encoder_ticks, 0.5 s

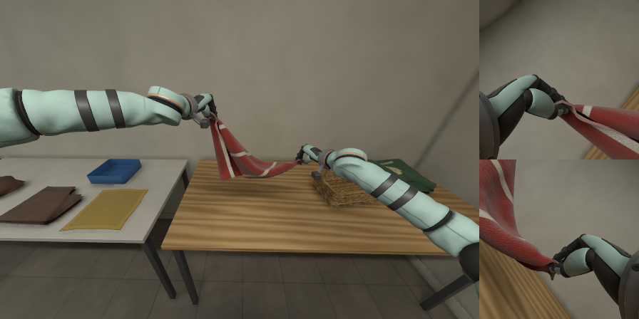R joints 51 58 -36 94 56 -43 41, 638 -235 402, 54 19 -82, 77 27 57, 0, tips 14 32 105, 19 43 106, 3 36 104. L joints 113 59 -95 94 49 -38 92, 631 85 582, 63 -23 -75, -70 26 -67, 0, tips 12 -32 104, 18 -39 105, 4 -40 106. Torso joints 379. Base. Head 0 30. Camera 95 -1 734, 86 0 -52, 0 -100 0
2625,2708,1644,3118,2686,1564,2516,0,14,32,105,19,43,106,3,36,104,3332,2721,968,3116,2609,1614,3095,0,12,-32,104,18,-39,105,4,-40,106,379,0,0,2048,2047,2389

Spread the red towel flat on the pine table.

2611,2675,1629,3103,2663,1598,2490,0,18,69,83,13,16,90,5,28,98,3332,2721,968,3116,2610,1614,3094,0,18,-68,83,14,-16,90,4,-27,97,379,0,0,2048,2047,2390
